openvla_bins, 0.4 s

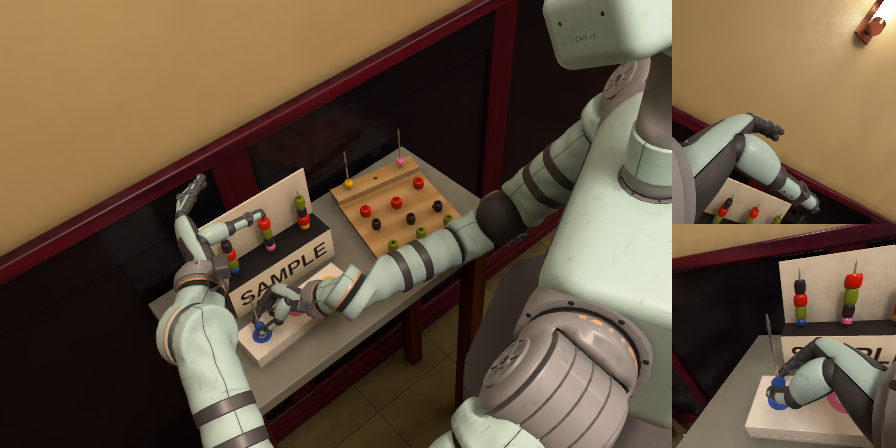R -135 178 1103, -61 74 28, -45 -61 65, 6, tips 13 25 104, 13 51 105, 5 38 54. L -144 -34 830, 54 -63 56, 84 45 -30, 81, tips 13 10 103, 18 -89 104, 3 -89 105. Camera 962, -12 -68 -72

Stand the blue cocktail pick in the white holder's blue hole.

129 131 131 128 128 128 0 128 128 128 128 128 128 128 128 128 128 128 128 128 128 128 255 128 128 128 128 128 128 128 128 128
